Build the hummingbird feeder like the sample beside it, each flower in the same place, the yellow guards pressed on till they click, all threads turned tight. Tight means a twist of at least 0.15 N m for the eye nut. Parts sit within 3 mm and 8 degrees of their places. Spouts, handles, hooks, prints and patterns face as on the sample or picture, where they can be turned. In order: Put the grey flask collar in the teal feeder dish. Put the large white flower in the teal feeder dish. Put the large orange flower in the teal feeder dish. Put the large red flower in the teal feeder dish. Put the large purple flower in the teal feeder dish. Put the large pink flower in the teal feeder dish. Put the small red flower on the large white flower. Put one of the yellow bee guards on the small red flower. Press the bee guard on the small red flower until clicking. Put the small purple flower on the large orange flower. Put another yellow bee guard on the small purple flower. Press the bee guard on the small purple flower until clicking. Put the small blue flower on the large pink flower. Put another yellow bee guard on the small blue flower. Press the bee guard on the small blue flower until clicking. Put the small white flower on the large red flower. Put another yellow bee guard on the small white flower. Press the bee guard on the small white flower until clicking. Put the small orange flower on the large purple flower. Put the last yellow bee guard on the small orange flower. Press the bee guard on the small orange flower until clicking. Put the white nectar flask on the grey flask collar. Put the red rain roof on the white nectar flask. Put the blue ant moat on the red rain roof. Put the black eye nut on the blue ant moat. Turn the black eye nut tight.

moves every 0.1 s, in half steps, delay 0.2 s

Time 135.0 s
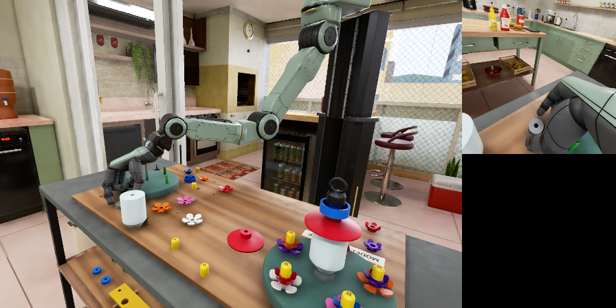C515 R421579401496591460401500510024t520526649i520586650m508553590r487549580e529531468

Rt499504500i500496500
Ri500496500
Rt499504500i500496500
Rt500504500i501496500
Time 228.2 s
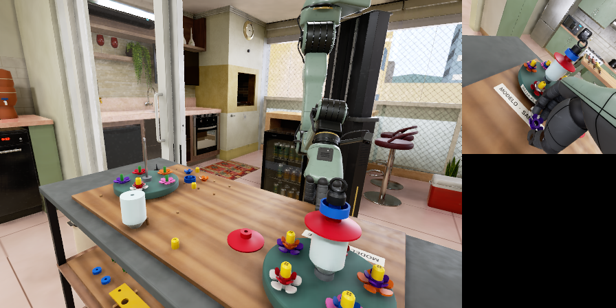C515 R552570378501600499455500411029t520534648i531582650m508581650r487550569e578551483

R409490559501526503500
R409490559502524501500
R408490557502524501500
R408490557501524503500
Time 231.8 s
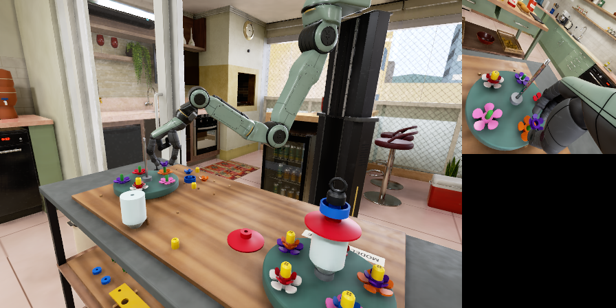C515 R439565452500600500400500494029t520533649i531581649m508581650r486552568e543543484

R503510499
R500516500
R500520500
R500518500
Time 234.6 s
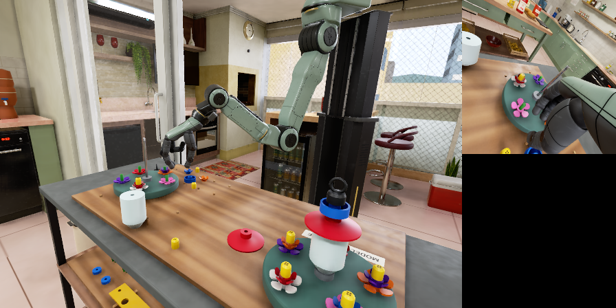C515 R459563436499600500400499492029t519532649i531580650m508580650r487549580e555547482

R529508400501496498500t500499500i500501500m499500500r499500500
R520508396t500503499i500498500m500498500
R513506395498496499500t500498500m500499500r500500501
R510504393
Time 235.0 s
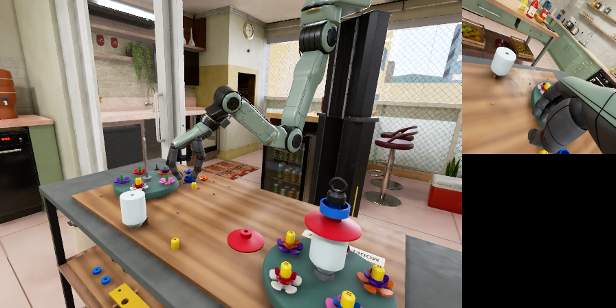C515 R466565414500600501400500490026t519535648i531580650m508580650r486548579e554545473

R507504394
R507506394500496500500
R507506394
R505506397497498501500
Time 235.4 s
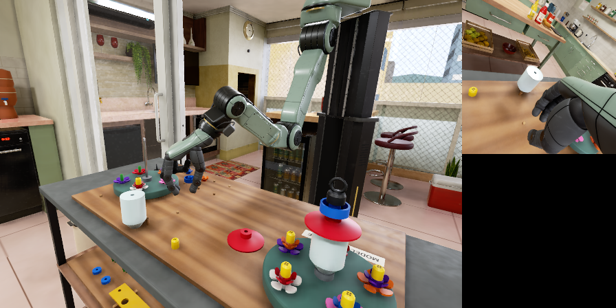C515 R468566390500600501401501488026t519534648i530579650m508579650r487549580e550539459

R504506399497498501500
R505508406497496501500
R503508419
R501512440
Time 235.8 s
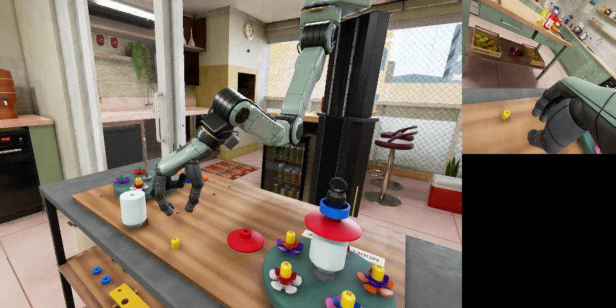C515 R470568368500600501401500486026t519534648i530579650m508579650r487549580e546530445

R501520462
R501520480
hold
hold
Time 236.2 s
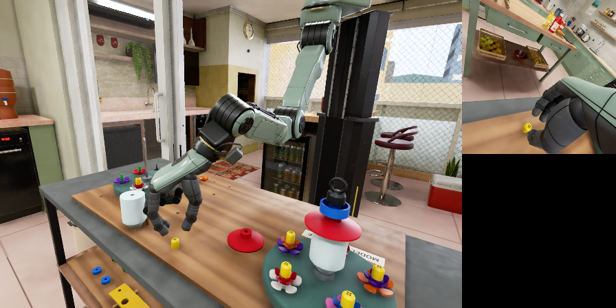C515 R470572358500600500401500485026t519534648i530579650m508579650r487549580e545524439

R499500502500498500500
R499500502
hold
R502502501500496500500
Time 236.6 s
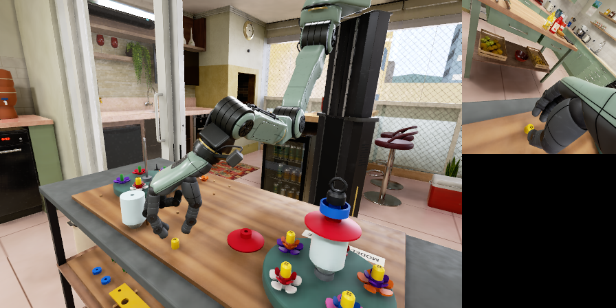C515 R470571358500600500401500484026t519534648i530579650m508579650r487549580e545525439

R502504501500486500500
R502506501500480500500
R500506500500478500500
R502506501500482500500
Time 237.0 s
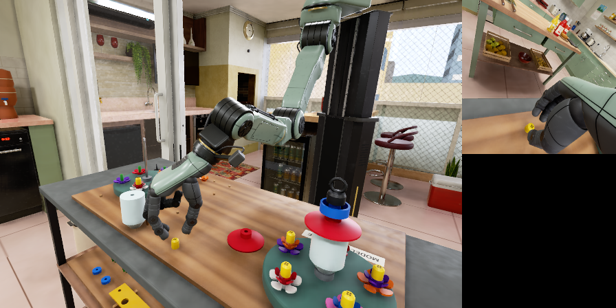C515 R470572358500600500403500476026t519534648i530579650m508579650r487549580e545526441

R500506500
R500514500t500502500i500498500m500497500
R500528500t500504500i500496500m500495500
R499530502
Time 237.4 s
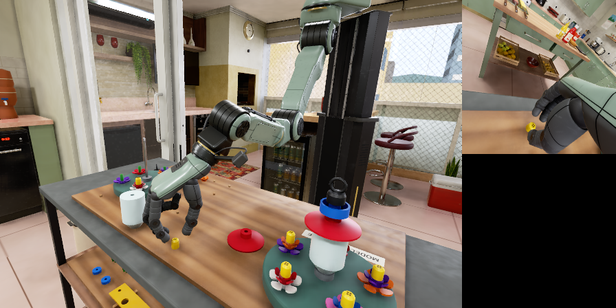C515 R470574358500600500405500468025t519534648i530578650m508578650r487549580e545527443

R499518502t500503500i500496500m500495500
R500504500t500503500i500496500m500495500
Ri500496500m500495500
Rt500503500i500496500m500495500
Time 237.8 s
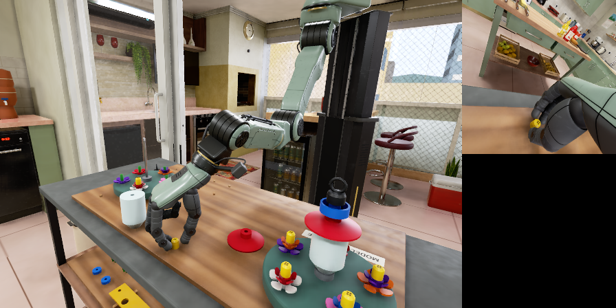C515 R470579358500600500405500468014t520539648i530572650m508571650r487549580e545528443

Rt500503500i500496500m500495500
Rt500503500i500496500m500495500
Rt500498500i500495500m500501500
Rt500501500i500499500m500499499
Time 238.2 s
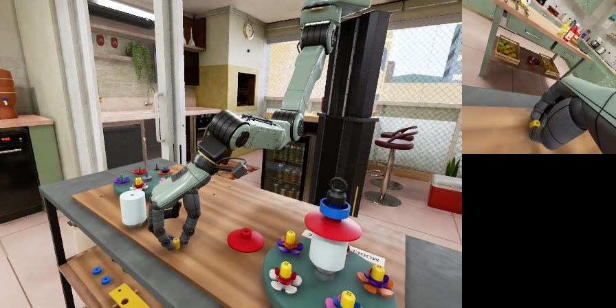C515 R470579358500600500405500468009t520540649i531569650m508567650r487549580e545528443

R499490506500498500500t500506498i500499499m500497498r500500499
R499472515500496500500t500508498r500500496
R498462539500494500500t500506498
R496466570500488500500t500505499i499498499r500500496
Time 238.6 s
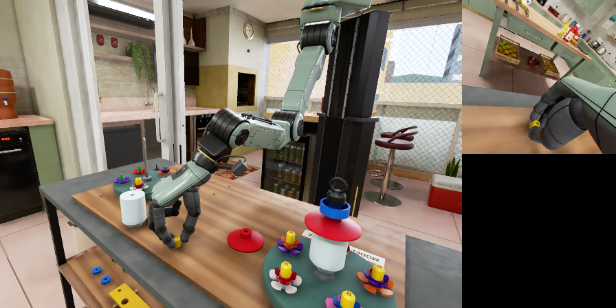C515 R470575360500600500406500466008t520541648i531568650m509567650r487549577e546529444

R494474591500484500500t500506499i499497499m499496499r500500497
R492480604501482498500r500500497
R493484606501482498500t501507498r500500497
R493486606501482498500m500496498r500501497
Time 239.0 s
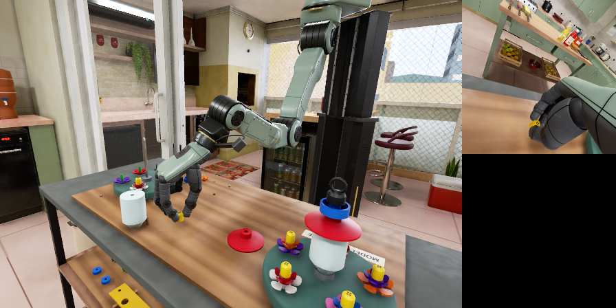C515 R469569378500600500410499457007t520541649i530568650m508566650r487549574e548537458

R493486606501482498500r500501497
R490484607500482500500t500507498r500501497
R490486607500482500500
R488486606501482498500r500501498
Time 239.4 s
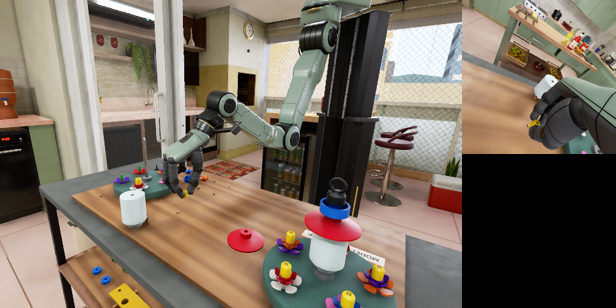C515 R468566401499600499417499445007t520541648i530568650m508566650r487550570e551544472

R485486605503482499500
R479484604503482499500
R469486601501482498500r499501499
R455486596501482498500
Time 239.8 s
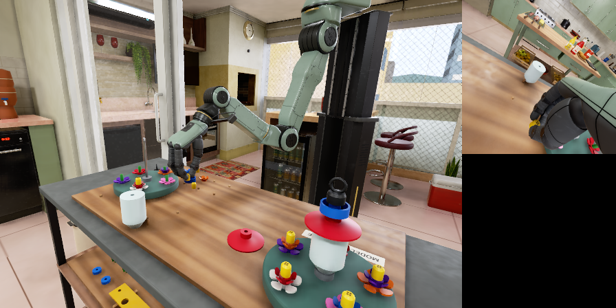C515 R464563424499600500425499434007t520541648i530568650m508566650r487551568e552546482

R441486585501482498500
R428486571501482498500
R426488557502484501500
R433492547502486501500
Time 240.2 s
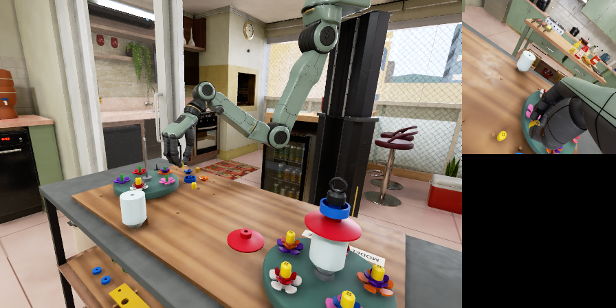C515 R452559443500600499435500424007t520541648i530568650m508566650r486552567e541543488

R446496535500490500500
R460500525500494500500
R477504515502496501500
R490502506
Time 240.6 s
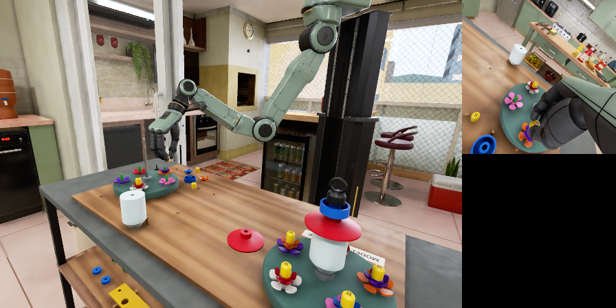C515 R440559451501600499442500418007t520541648i530568650m508566650r486552567e530537490

R496500503t499505498
Rt499504499m500497499r500500502
R500500500i500498499r501499502
Rr501499502
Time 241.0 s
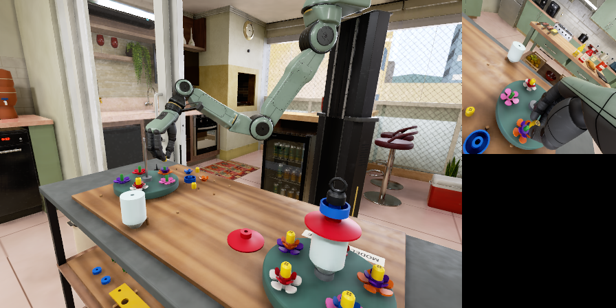C515 R438559452500600500443500418007t520541648i530568650m508566650r486552567e529537491

Rr500499502
R501506498500496500500
R501516494499490502500
R501520494499490502500
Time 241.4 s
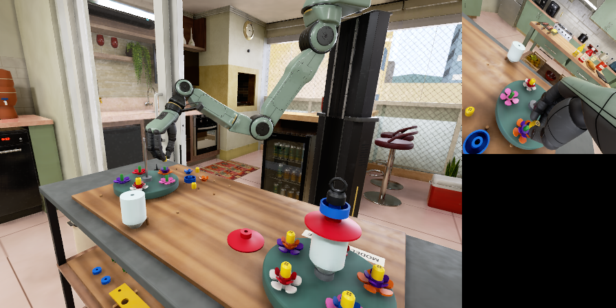C515 R438560452500600500445500417008t520541648i531568649m508566650r486550570e529537491

R501518498t500506499
R500516500
R500516500r500500499
R500514500t500506498
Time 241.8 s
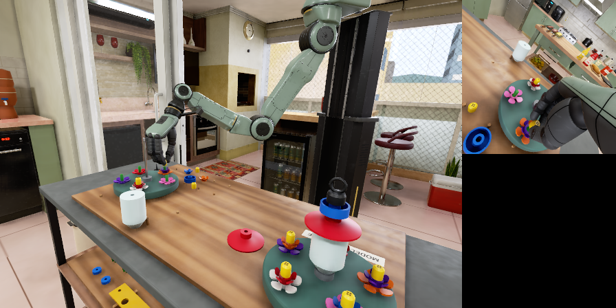C515 R438564451499600500448500415007t520541649i531568649m508566650r486550570e530537491

R500512500r500501499
hold
Ri499497500m499496498
R500500500r500500499
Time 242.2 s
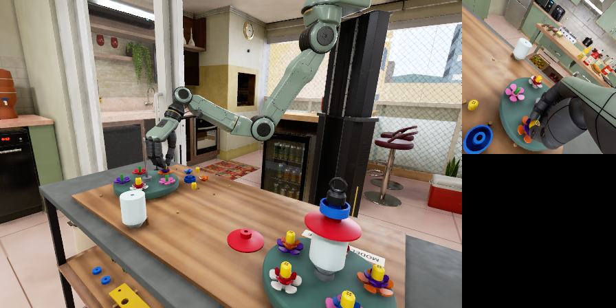C515 R438566451500600500447500415007t520541648i531568649m508566650r486551569e530537491

hold
hold
Rt500503499i500499499m500498499
Rt500501500i500501500m501500500r500500501
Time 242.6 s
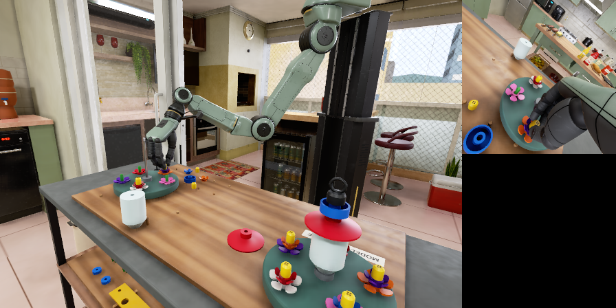C515 R438566451499600500447500415007t520541648i530568650m508566650r486551568e530537491

Rt500499500m500501500
Ri500501500m500501500
Rt500499500i500501500m500501500
Rt500499500i500502500m500502500
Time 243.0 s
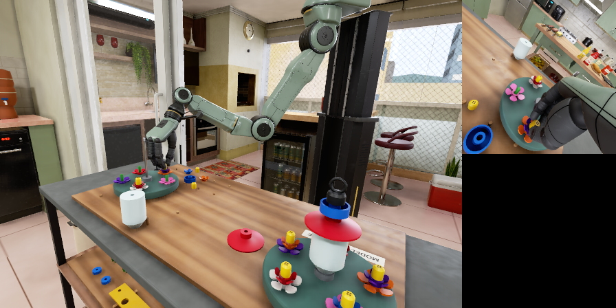C515 R438566451499600500447500415010t520539649i531569650m508567650r486551569e530537491

Rt500495500i500505500m500506500
Ri500505500m500508500r500498505
Rt500497500m500506500r500499506
Rt500501500r500499507
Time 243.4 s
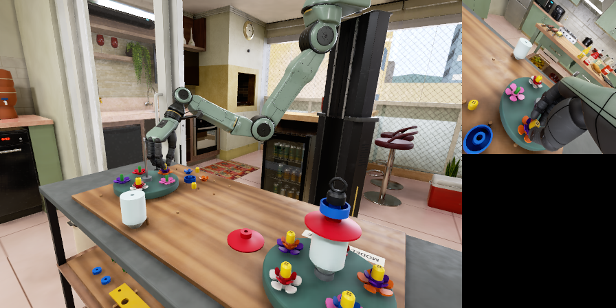C515 R438566451499600500447500415018t519536649i531573650m508572650r486550570e530537491

Rr500499505
R500498500t500502500r501499504
R501488503
R504474506
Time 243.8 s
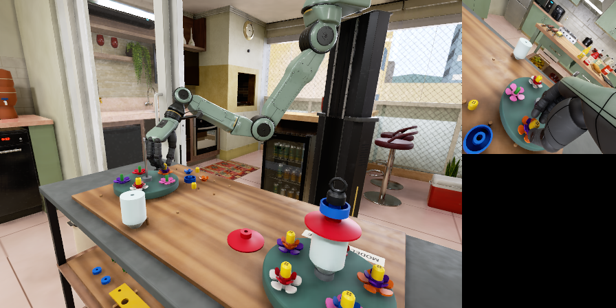C515 R438566451499600500447500415019t520537649i531575650m508575650r487549579e530537491

R503472517r500500501
R501482530
R500496527
R500512513
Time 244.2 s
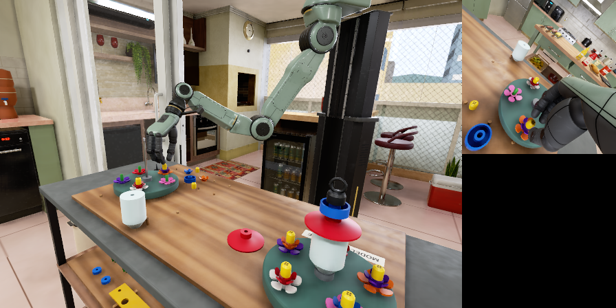C515 R439561456499600500447499415019t520537649i531575650m508575650r487549580e530537492

R501528503
R501540498
R502546501
R503548504i501506502
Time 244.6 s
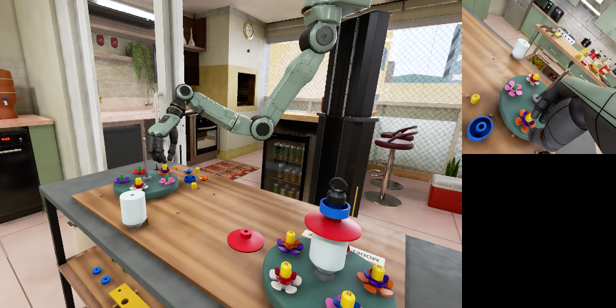C515 R438563456498600498448497415017t520537649i530570648m508575650r487549580e530537493

R502538505i501508503
R504520506i501509504
R503504504i501509504
R502492501i501509503
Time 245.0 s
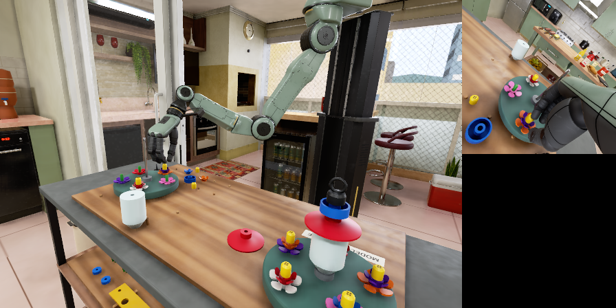C515 R438563457498600498448497415018t520537649i530572648m508575650r487549580e530537493

R501490489
R502496470i501502501
R503510468t500504500i500492499m500496500
R502526483t500505500i499489499m500495500
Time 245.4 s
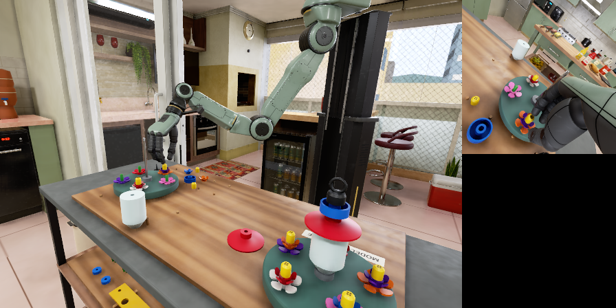C515 R439562453499600500447499415022t520537649i532580652m508575650r487549580e530537492

R500530496i499489499m500494500
Rt500504500i500492499m500494500
R499504502t500504500i500493499m500499500
Rt500502499i499497499m500499499
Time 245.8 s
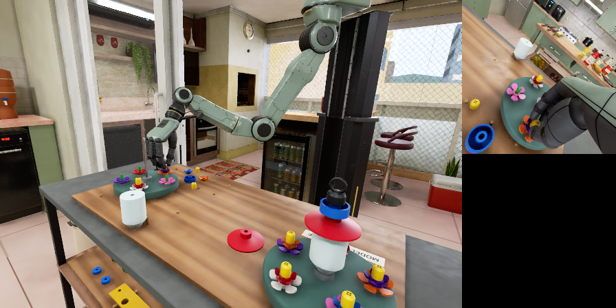C515 R439566452500600500448500415009t520542649i531569651m508570650r487549580e531538491

Rt500507497i499496498m500497497r500500497
R500498500t501511496i498494497m500494497r500500496
R500496500t501507498i499496498m500496498
R500494500r500500496
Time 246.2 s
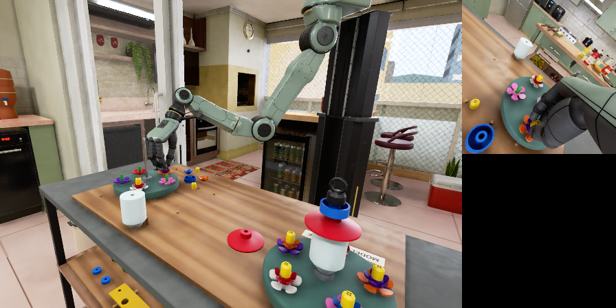C515 R439567452500600500447500415007t520543648i531568650m508569649r487549577e531538491

Rt501507498i499495499
Rt501509497m500496498r500500497
Rt501510497i499494498m500495498r500501497
R500498500t500505499i499497499m500498499r500500499
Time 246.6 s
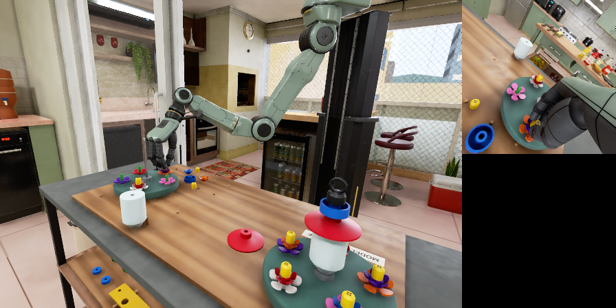C515 R439566452500600500447500415007t520543648i531568650m508569649r487549573e531538491

R500500500t500499500i500501500m499500500r500500502
Ri500501500m500501500
Rt500499500i500501500m500501500
R499488502501498498500t500499500i500501500m500501500
R501464503501496498500t500499500i500502500m500502500
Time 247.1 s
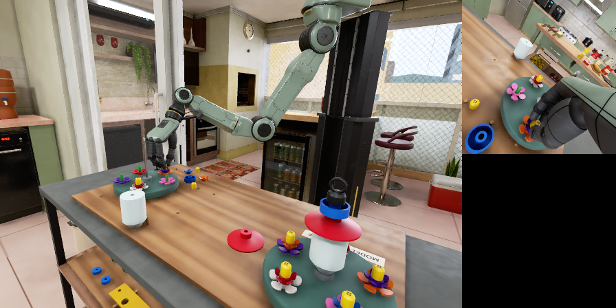C515 R439566452499600500447500415009t520541648i531569650m508570650r487549574e531538491

R514458516500490500500t500496500i500505500m500504500
R535472542500480500500t500497500i500506500m500504500r500500502
R549500563498472499500t500498500i500503499m500502500r500499504
R553528572498468499500t500496500i500504499m500504500
